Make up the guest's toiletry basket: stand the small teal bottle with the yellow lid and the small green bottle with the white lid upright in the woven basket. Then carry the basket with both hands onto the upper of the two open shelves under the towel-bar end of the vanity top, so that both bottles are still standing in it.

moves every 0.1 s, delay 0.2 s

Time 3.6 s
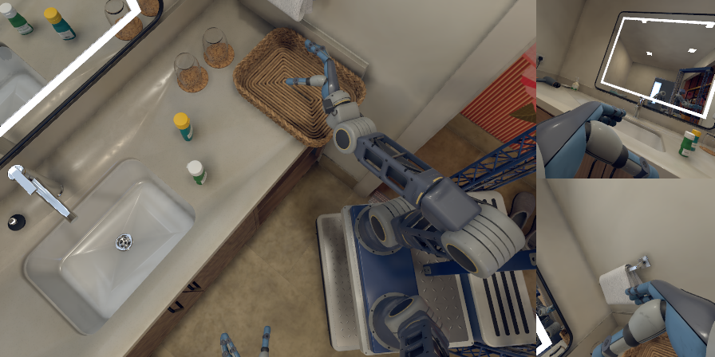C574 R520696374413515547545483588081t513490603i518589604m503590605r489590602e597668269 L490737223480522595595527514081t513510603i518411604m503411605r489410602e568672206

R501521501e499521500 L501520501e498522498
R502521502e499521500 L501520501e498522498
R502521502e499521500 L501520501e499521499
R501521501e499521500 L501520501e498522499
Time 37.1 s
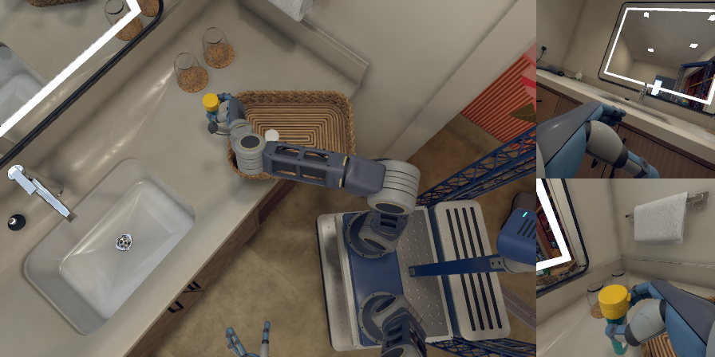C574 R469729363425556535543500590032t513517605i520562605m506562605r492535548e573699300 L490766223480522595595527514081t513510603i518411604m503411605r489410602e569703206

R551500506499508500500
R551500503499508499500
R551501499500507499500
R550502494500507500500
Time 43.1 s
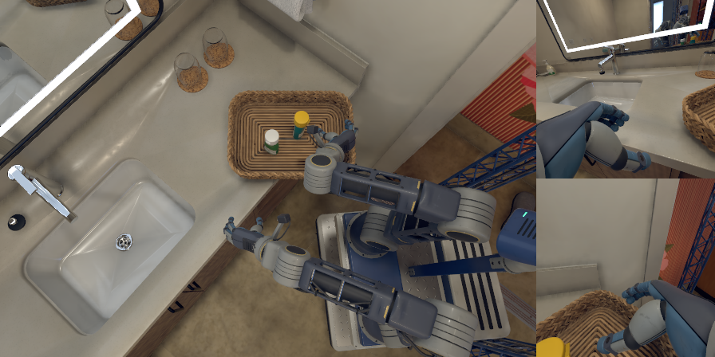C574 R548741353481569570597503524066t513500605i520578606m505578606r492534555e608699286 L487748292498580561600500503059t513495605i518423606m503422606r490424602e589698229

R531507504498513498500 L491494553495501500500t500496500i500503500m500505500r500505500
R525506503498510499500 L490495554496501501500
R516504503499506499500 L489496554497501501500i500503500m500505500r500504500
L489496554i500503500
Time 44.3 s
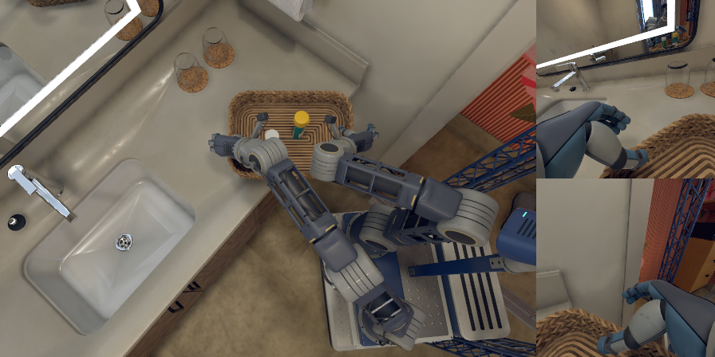C574 R563744355500572570600500500066t513500605i520578606m505578606r492534555e608699285 L475743348500585552600500500046t512489604i517431606m504432606r490431602e551716257

hold
hold
hold
L502500501
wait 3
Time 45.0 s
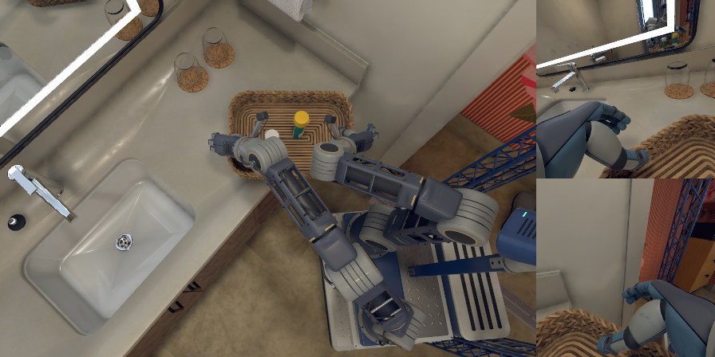C574 R563744355500572570600500500066t513500605i520578606m505578606r492534555e608699285 L475743348500585553600500500046t513490604i517431606m504432606r490431602e550717257

Ri500501500m500501500r500500501
Rt500497500i499505500m500503500r500499508
Rt500493500i499507500m499507500r499503527
Rt500491499i498507500m499509500r498529544
Rt500493499i499506499m499508500r497553538
Rt500496499i499503499r499552520
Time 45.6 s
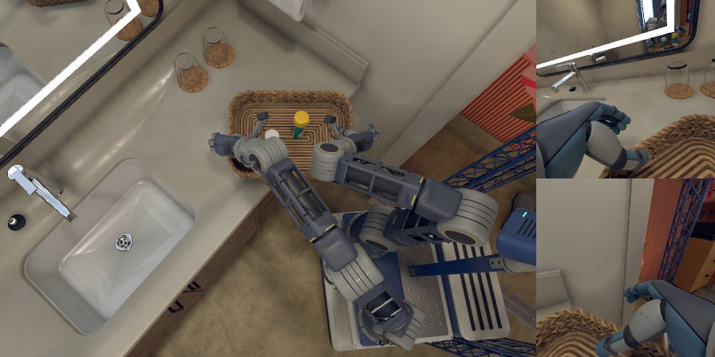C574 R563744355500572570600500500077t513495605i519585606m504583606r491533573e608699285 L475743348500585553600500500046t513490604i517431606m504432606r490431602e551717257

Rr500527504
Rr500513498
Rt500504501i500497501m500497500r500500499
R501504502t500511501i500488501m500489499r500492499 L501504502
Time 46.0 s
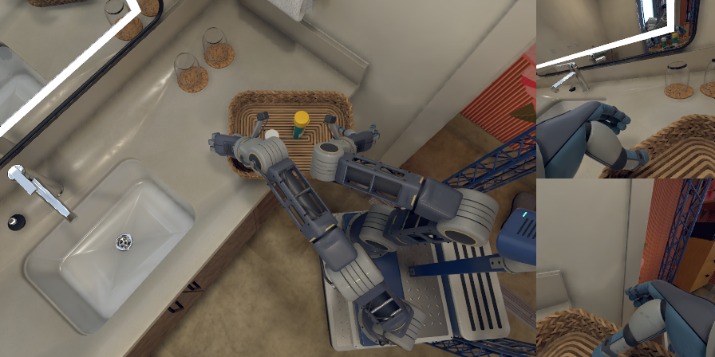C574 R563744355500572570600500500081t512490603i518589604m504589606r490585604e608699285 L475743348500585553600500501046t513490604i517431606m504432606r490431602e551717257

R501509504499500500500t500514501 L501509502
R501515505t500513500i500489500m500489500r500489499 L501515503499501500500
R500519506t500511500i500490500m499488501r500489500 L501520503
R501519506t500512500i500489500m499488500r500488500 L500521503499500500500
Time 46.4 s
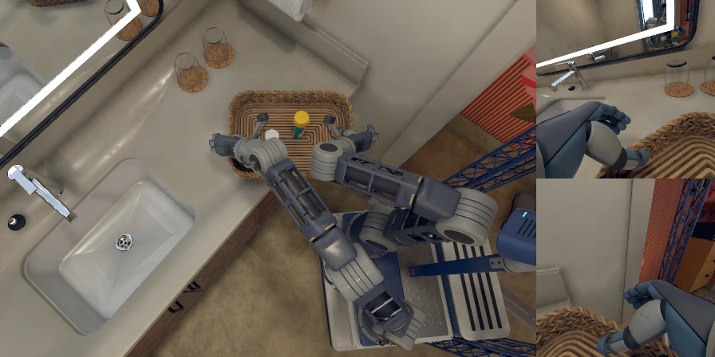C574 R563747356500572569600500500064t513501605i518577606m504579605r490578602e608699285 L475746348500585553600500500046t513490604i517431606m504432606r490431602e551716257

R501516506t500506500i500490500m500489500r500495500 L500517503t500496500i500503500m500504500r500504500
R501514506t500505500i500496500m500494500r500495500 L501514504t500495500i500504500m500505500r500505500
R501513506t500501500m500499500r500497500 L501514504i500505500
R501513505t500507499i500497499m500499499 L501513504t500494499i500504499m500502499
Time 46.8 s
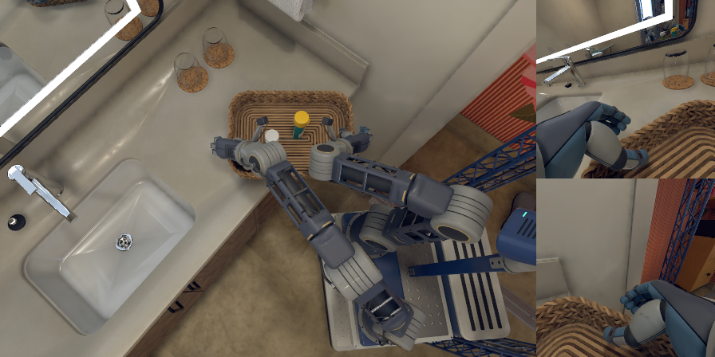C574 R563754358500572569600500500041t513512605i518565606m503566605r490567602e605699286 L475754349500586552600500500043t513488604i517432606m504434606r490433602e550717258

R501511504t500501500i500498500m500499500 L501511504t500499500
R501507503t500507499i500494499m500496499 L501507503i500501500
Rt500499500i500501500m500499500
Ri500501500
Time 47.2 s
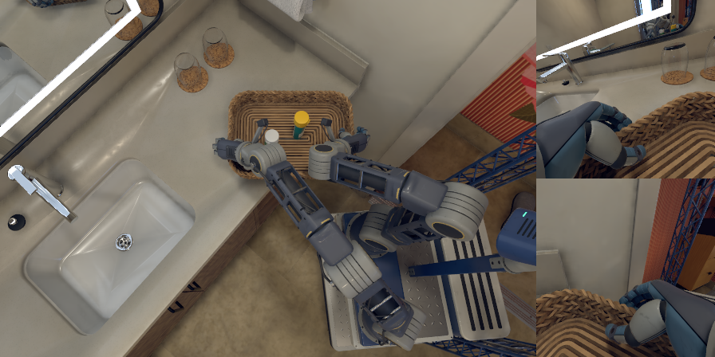C574 R563759359500572569600500500035t513516604i518563605m503564605r490564602e603698288 L475759350500586552600500500035t513484604i517437605m504437605r490436602e550718259

R500500501 L501500501m500500501
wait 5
Rt500504500i500495500m500496500r500495500 Lt500495500i500506500m500506500r500505500
hold
Rt500504500i500495500m500496500r500495500 Li500506500m500506500r500505500
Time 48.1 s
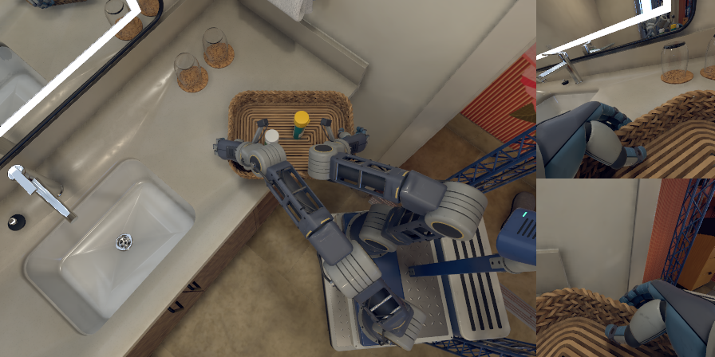C574 R563760360500572569600500500035t513516604i518563605m503563605r490564602e602698288 L475759350500586552600500500036t513485604i517437606m504437606r490436602e550718259

Rt500504500i500495500m500496500r500495500 Lt500496500i500506500m500506500r500505500
Ri500495500m500496500r500495500 Lt500496500i500506500m500506500r500505500
Rt500503500i500495500m500496500r500495500 Lt500496500i500506500m500506500r500505500
Rt500503500i500495500m500496500r500495500 Lt500496500i500506500m500506500r500505500
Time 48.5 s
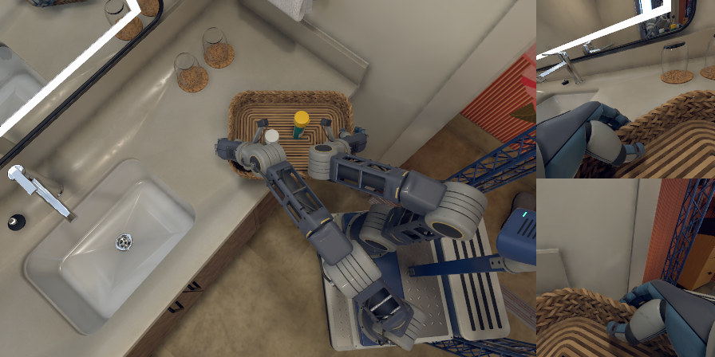C574 R563760360500572569600500500024t513521604i518557605m503558605r490558602e602698288 L475759350500586552600500500022t513479604i517445606m504445606r490443602e550718259

Rt500504500i500495500m500496500r500495500 Lt500496500i500506500m500506500r500505500
Ri500495500m500496500r500495500 Lt500496500i500501499m500501499r500505500
Rt500504500m500496500r500494500 Lt500495500i500500499r500505500
R500500501t500504500i500500499m500496500r500494500 Lt500495500r500505500
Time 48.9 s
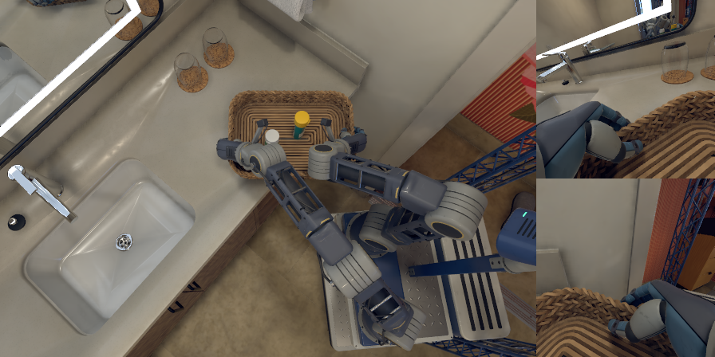C574 R563760360500572569600500500015t513524604i518551606m503553605r490551602e602698288 L475759350500586552600500500012t513475605i517450606m504450606r490449602e550718259

Rt500504500i500500499m500496500r500499500 Lt500495500r500501500
Rt500504500m501500500r500500499 Lt501491497i500506498m500504499r500503499
Rt500502499i500498499m500499499r500497499 Lt502479491i499513495m500508497r500505498
Rt501515494i499491497m500495497r500495498 Lt504469483i499520491m500511495r501507497
Rt503526488i499484494m500490496r501494498 Lt504469483r501507497
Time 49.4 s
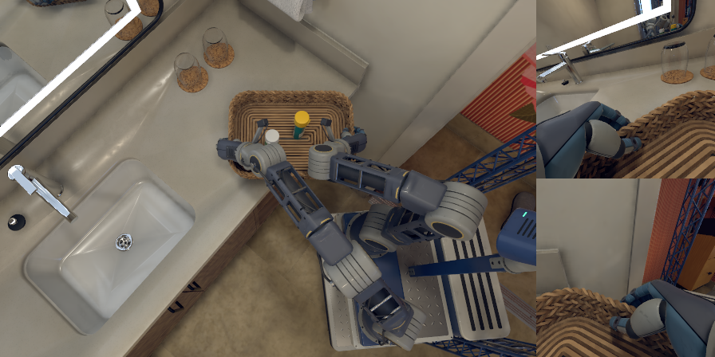C574 R563760360500572569600500500010t513528605i518551605m504551605r489550603e602698288 L475759350500586552600500500007t513470604i517450605m503450605r489451603e550718259

Rt504531484i499481492m501489495r501492497 Li499520491m501511495r501507497
hold
Rm501489495r501493497e500499506
Li497519491
R500498501e502500506 L501497501
R500493500 L501492500
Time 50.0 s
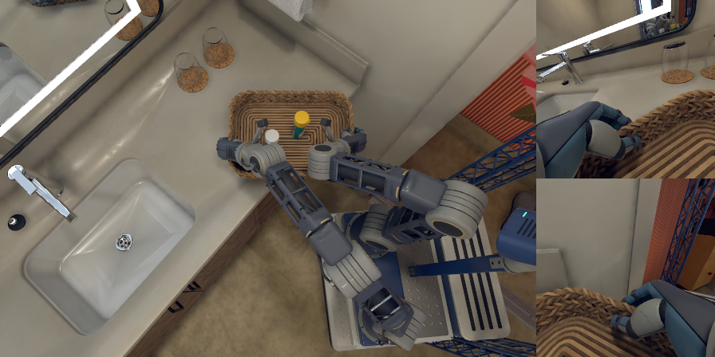C574 R563760360500572569600500500006t513531604i517549605m505549605r489549603e602698289 L475760350500586552600500500006t514470604i520451605m504451605r489451602e550718259

R497486501 L498485498500499500500
R491480504500498500500 L493480496500497500500
R484480508500494500500 L487480491500494500500
R479485512500491501500 L484485485500491500500
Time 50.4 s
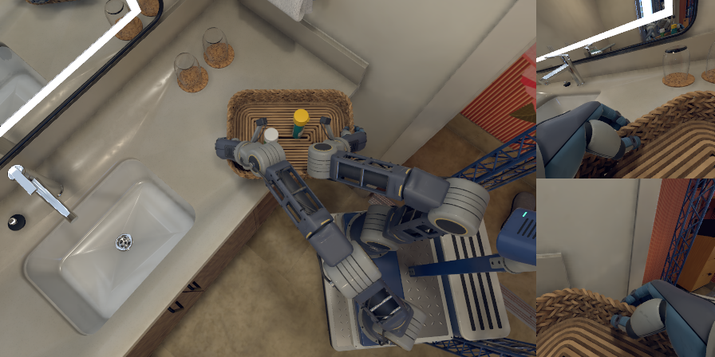C574 R562757359500572569600500500006t513530604i517549605m505549605r490548603e604698290 L475756350500586551600500500006t513469604i517451605m504451605r489451602e550718259

R479490513500489501500 L486489479500488500500
R483492511500488500500 L493491475500487500500
R490493508500488500500 L501493473500487500500
R496495506500488501500 L508495471500487500500e516484485
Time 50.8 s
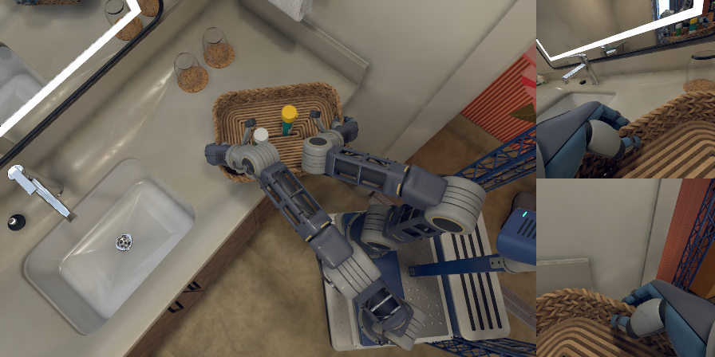C574 R553750364490572568599500515006t513530604i517549605m505549605r490548603e602698291 L467749342492586551599500515006t513469604i517451605m504451605r489451602e549718259

R501496504500488501500 L515496469500487500500
R506497502500488500500 L521496468500487500500
R510498501500488500500 L527497468499488500500
R513499499500488501500 L532498467499488499500
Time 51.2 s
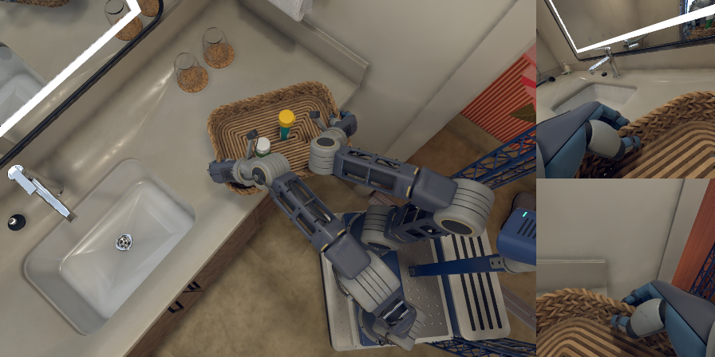C574 R551748366478572565594500533006t513530604i517549605m505549605r490548603e607699290 L471748329483586549595500533006t513469604i517451605m504451605r489451602e557711253

R516499499500488501500 L536499467500487499500
R518500498500488500500 L540500468500487500500
R520501498499488500500 L543500468500487500500
R522500497499488500500 L547500469499487499500
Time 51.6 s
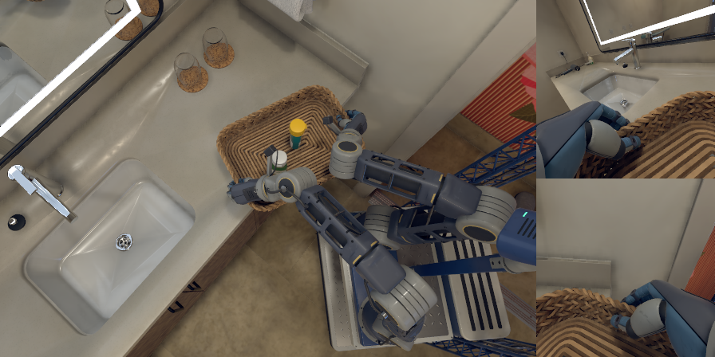C574 R556747365466572560587500550006t513530604i517549605m505549605r490548603e620702287 L484747314475586545587500549006t513469604i517451605m504451605r489451602e572703245

R523500497500489501500e536521488 L549500470499488499500
R524501497500489501500e536523488 L550500472500488500500
R525501497500489500500 L551500474500488500500
R525501497499489500500 L552501475500488499500
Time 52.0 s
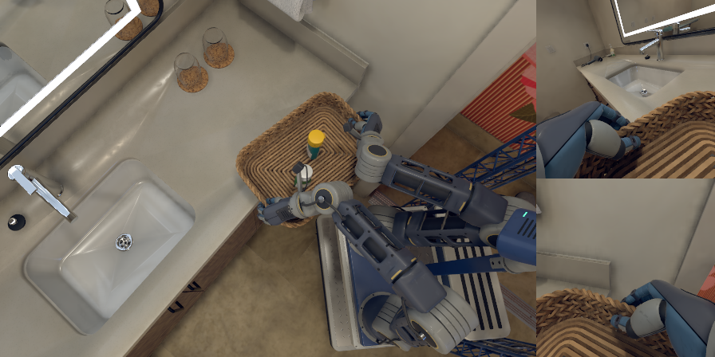C574 R565748363456572553577500564006t513530604i517549605m505549605r490548603e636710283 L503747300467586540577500564006t513469604i517451605m504451605r489451602e588698235

R525501497499489500500 L553501476499489499500
R525501497500490500500 L553501478499489500500
R524501497500491500500 L550501481500489500500
R521501497500492500500 L544501484500490499500
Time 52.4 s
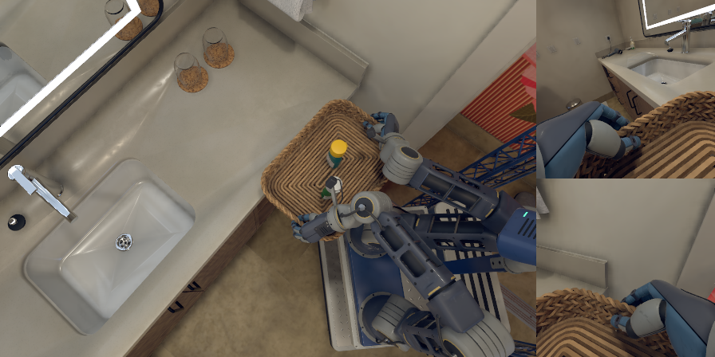C574 R575748361447573544564500576006t513530604i517549605m505549605r490548603e653723280 L525748289461586533565500576006t513469604i517451605m504451605r489451602e602697225

R517502498500493501500 L536501488500493499500
R512501499499495501500 L526501492500495499500
R508501500499497500500 L517500496500496499500
hold
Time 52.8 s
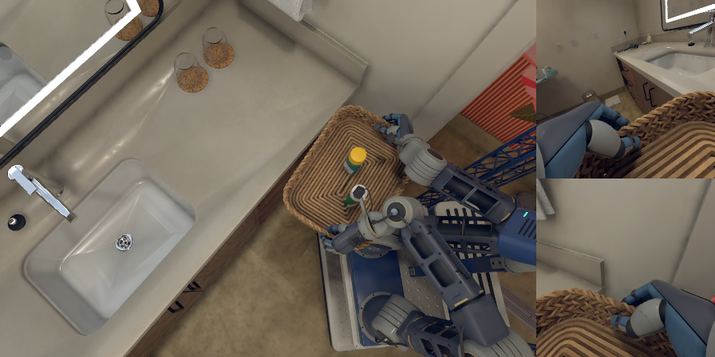C574 R583749360442572538555500584006t513530604i517549605m505549605r490548603e664737279 L542748282457586529556500583006t513469604i517451605m504451605r489451602e612699217

Lt503470484r501507497
hold
hold
L501500501
R501503501e499503500 L501503501e500505500
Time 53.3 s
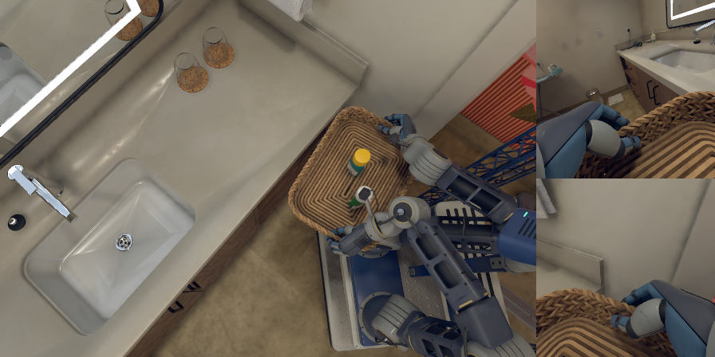C574 R584749360442572537553500585006t513530604i517549605m505549605r490548603e666739280 L545748281457586528554500584006t513470604i517451605m504451605r489451602e613699216

R501509501e499509500 L502509501e500510500
R501514501e499514500 L501514501e500515500
R501518501e499517500 L501517501e500518500
R501523501e500520500 L501522501e500520500
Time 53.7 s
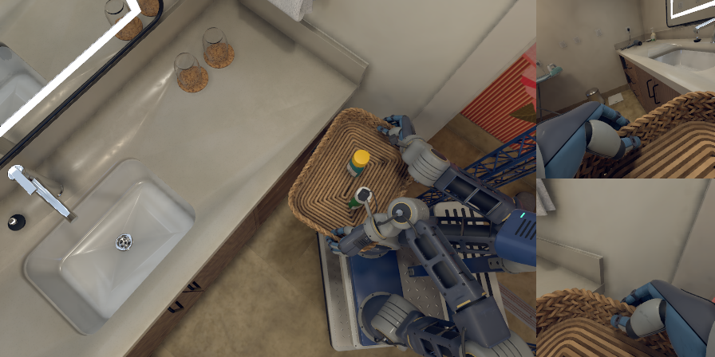C574 R584751360442572537553500585006t513530604i517549605m505549605r490548603e666741280 L545751281457586528554500584006t513470604i517451605m504451605r489452602e613701216

R501526501e500521499 L501526501e499520501
R501524500e500520499 L501523501e500520501
R501521500e499519499 L501520501e500520500
R501520501m499489494r500494498e499519500 L501519501e500520500
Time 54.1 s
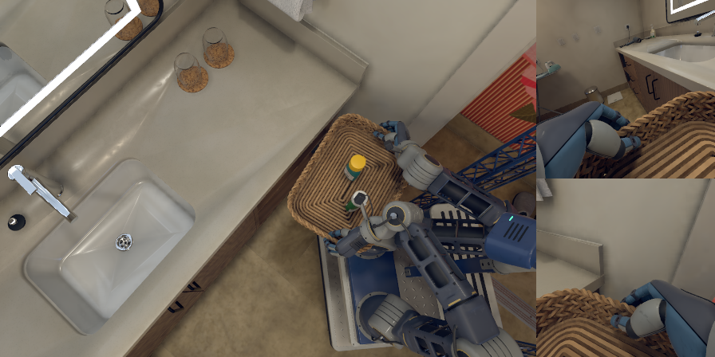C574 R584762360442572537553500585006t513530604i517549605m505549605r490548603e666750280 L545762281457586528554500584006t513470604i517451605m504451605r489452602e613709216

R501521501e499519500 L501520501e500520500
R501520501e499518500 L501519501e500520500
R501518501m501490495e498518499 L501518501e500520500
R501519501e499518499 L501519501e500521500
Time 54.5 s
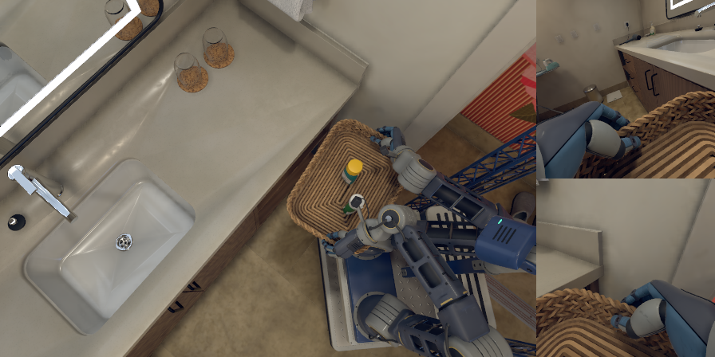C574 R584771360442572537553500585006t513530604i517549605m503549605r489548603e666759280 L545770281457586528554500584006t513470604i517451605m504451605r489452602e613718216

R501520500e499519500 L501519501e500521500
R501521501e499520500 L501520501e500521500
R501522501e499520500 L501521501e500521500
R501521501e499519500 L501520501e500521500
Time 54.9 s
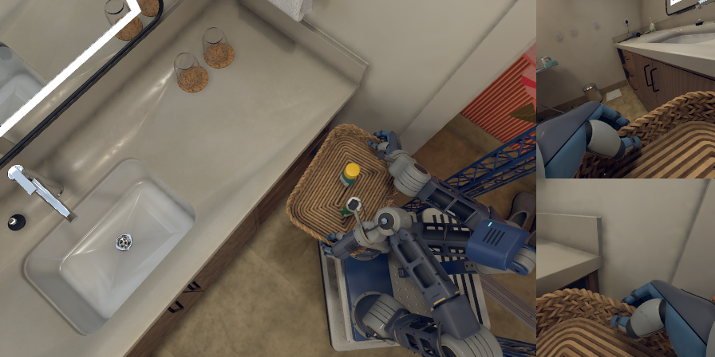C574 R584778360442572537553500585006t513530604i517549605m503549605r489548603e666768280 L545778281457586528554500584006t513470604i517451605m504451605r489452602e613727216

R501520500e499519500 L501520501e500520500
R500518500e499518500 L501519501e500520500
R500519501e499518500 L501519501e500520500
R501521501e499519500 L501520501e500520500
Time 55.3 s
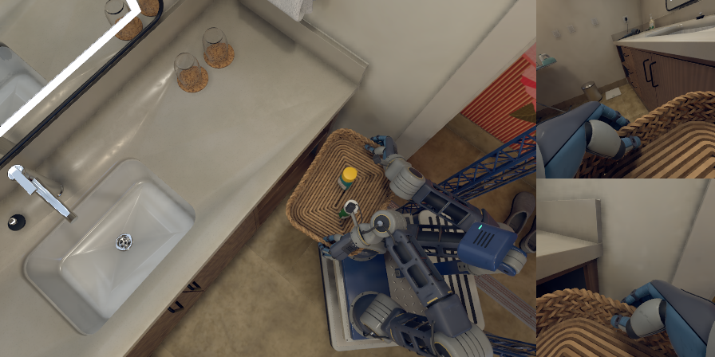C574 R584787360442572537553500585006t513530604i517549605m503549605r489548603e666777280 L545787281457586528554500584006t513470604i517451605m504451605r489452602e613736216

R501520501e499519499 L501519501e500520500
R501519500e499519499 L501518501e500520500
R501519500e499519500 L501519501e500520500
R501521501e499519500 L501520501e500520500
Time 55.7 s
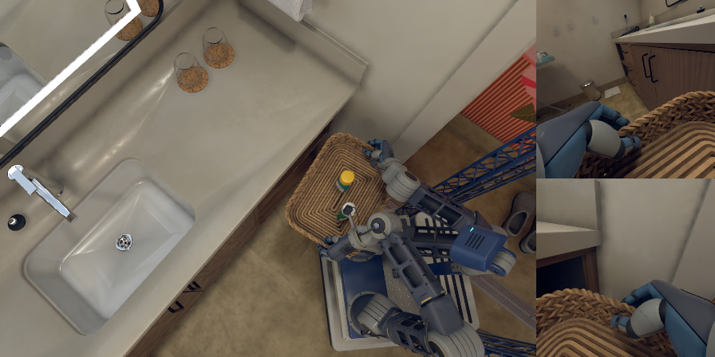C574 R584797360442572537553500585006t513530604i517549605m503549605r489548603e666785280 L545796281457586528554500584006t513470604i517451605m504451605r489452602e613745216

R500519501e499518500 L501518501e500520500
R501515500e498517500 L501514501e500520500
R501510500e498514500 L501510501e500517500
R501505501
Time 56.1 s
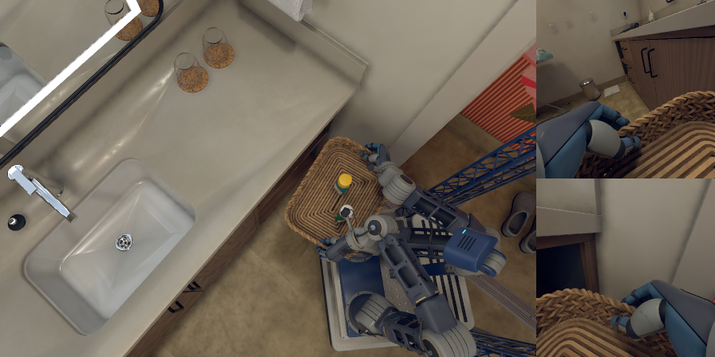C574 R584805360442572537553500585006t513530604i517549605m503549605r489548603e666794280 L545805281457586528554500584006t513470604i517451605m504451605r489452602e613753216

hold
hold
hold
hold
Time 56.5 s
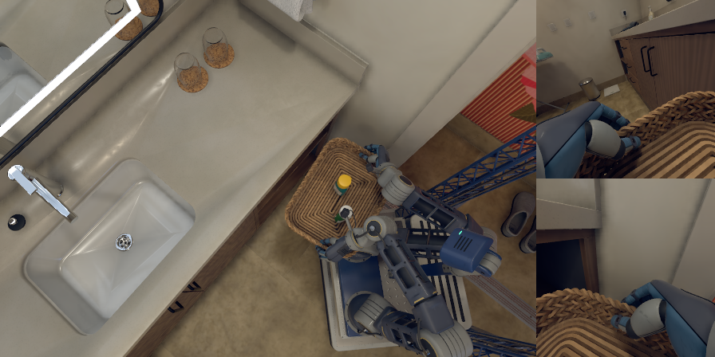C574 R584807360442573537553500585006t513530604i517549605m503549605r489548603e666798280 L545806281457586528554500584006t513470604i517451605m504451605r489452602e613758216

R497501504 L497501505
R493503509 L493503510
R488504515499501500500 L487503516
R485503520 L483502522
R483502525500501501500 L481502527500501500500
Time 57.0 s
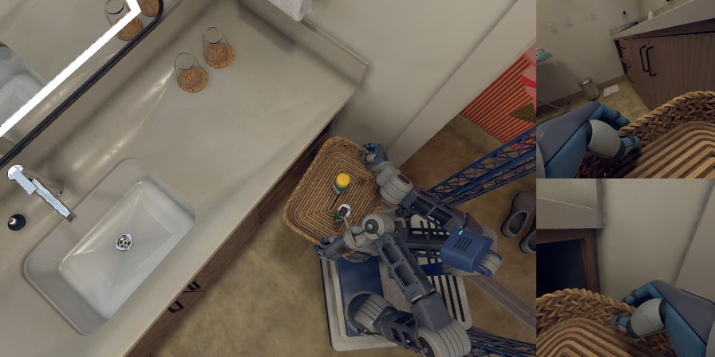C574 R582807362442572537553500585006t513530604i517549605m503549605r489548603e665796281 L543807283457586528554500584006t513470604i517451605m504451605r489452602e611757218

R483503528500502501500 L481502530
R484509529 L482508530
R485515527500501500500 L484515528500501501500t503470484r501508496
R486522522e481482518 L484521524
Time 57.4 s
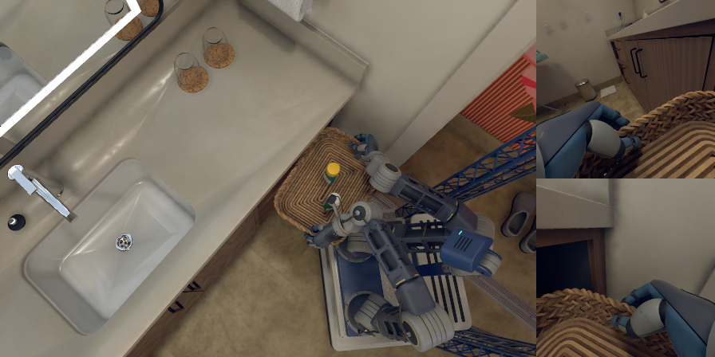C574 R575809372442572538555500584006t513530604i517549605m503549605r489548603e658786288 L535808293458586528555500584006t513470604i517451605m504451605r489451602e601756227

R485526518500501500500e480483518 L483525520
R485525515 L483524517
R486521514 L484520515501501500500
R489515511500501501500 L488514512
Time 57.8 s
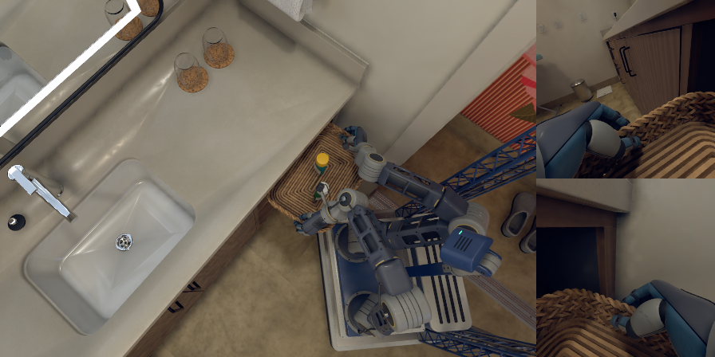C574 R569817381443573538556500583006t513530604i517549605m503549605r489548603e650778296 L527817304457586528556500583006t513470604i517451605m504451605r489452602e589757238

R492510507 L492509508
R496505504 L496504505
hold
hold
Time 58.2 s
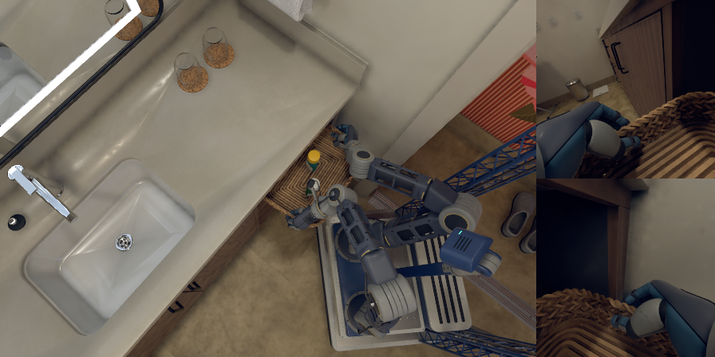C574 R564823386443572539556500583006t513530604i517549605m503549605r489548603e642772301 L522823308458586529557500582006t513470604i517451605m504451605r489452602e583758243

hold
R497504503 L497503503
R493508507 L493508507
R488513511 L487513512
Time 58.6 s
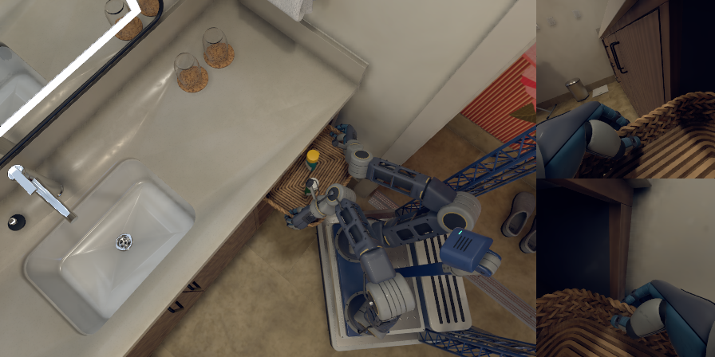C574 R563824386443572539556500583006t513530604i517549605m503549605r489548603e641772301 L521824309458586529557500582006t513470604i517451605m504451605r489452602e582759244

R484516515500501500500 L483516516
R482518517e464485521 L480518519500500500500
R481518518500502500500e462487521 L479517520500501500500
R482516517e462489519 L480515519
